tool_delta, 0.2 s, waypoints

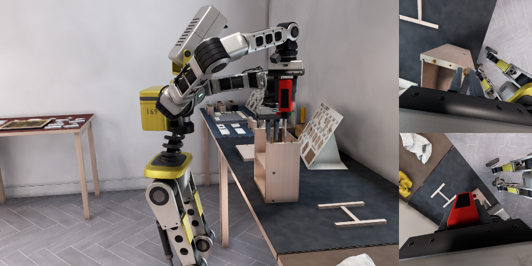R 282 193 1173, 1 100 -1, -91 1 41, 42. L 263 363 1294, 0 100 1, -99 0 -10, 17. Base. Camera 1432, -1 25 97, 100 3 0

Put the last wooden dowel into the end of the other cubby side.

R500500499500500500490 L500500496 B500500500
